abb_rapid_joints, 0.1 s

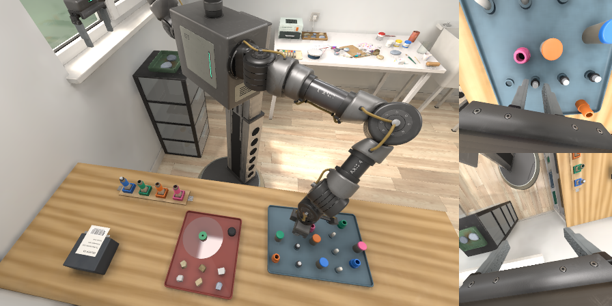R joints 159 25 -121 116 -74 54 -139, 390 -228 1352, 1 -9 -100, 79 61 -5, 110. L joints 86 105 -132 108 -45 -12 22, 156 621 842, 0 0 -100, 91 41 0, 28. Torso joints 824. Base. Camera 522 675 1646, -39 -50 -78, -78 63 -2
T_ROB_R: MoveAbsJ [158.5,25.2,-121.3,116.1,-74.0,54.2,-138.7], vmax, fine, tool0;
T_ROB_R: g_MoveTo 110.0;
T_ROB_L: MoveAbsJ [85.6,105.1,-132.2,107.7,-44.8,-11.6,21.5], vmax, fine, tool0;
T_ROB_L: g_MoveTo 28.4;
Set_torso [824.0];
Set_base [0.0,0.0,0.0];

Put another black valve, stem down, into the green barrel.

T_ROB_R: MoveAbsJ [158.5,25.3,-121.3,116.3,-73.9,54.1,-138.5], vmax, fine, tool0;
T_ROB_L: MoveAbsJ [83.4,103.9,-132.7,107.2,-41.9,-11.4,21.9], vmax, fine, tool0;
Set_base [0.1,0.0,0.0];
